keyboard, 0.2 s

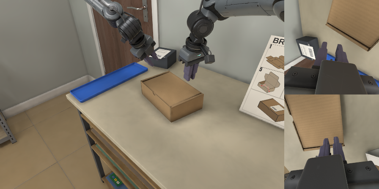R 147 411 698, -9 98 15, 87 0 50, 12. L 13 411 856, 39 84 37, -67 54 -51, 24. Base. Camera 560, -5 57 82, 100 8 0

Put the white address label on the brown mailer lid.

R> a1 r1 s2 L> a1 r1 w27 i6 q3 l6
